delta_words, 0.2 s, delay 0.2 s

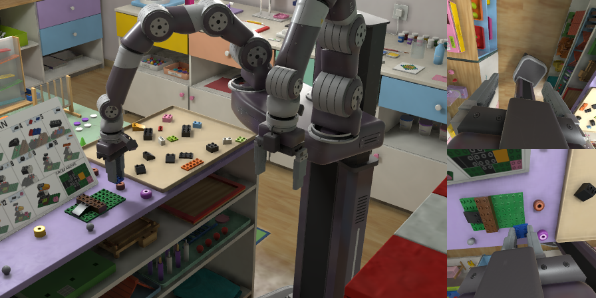R -309 934 1649, 2 100 1, 51 -2 86, 24. L 135 702 1249, 0 100 0, -76 0 65, 94. Base. Camera 1777, 1 45 89, 100 -1 0

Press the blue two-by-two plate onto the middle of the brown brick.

R left 65 down 11 near 51 cw 5 tipleft 1 close 11 L right 0 B500500500
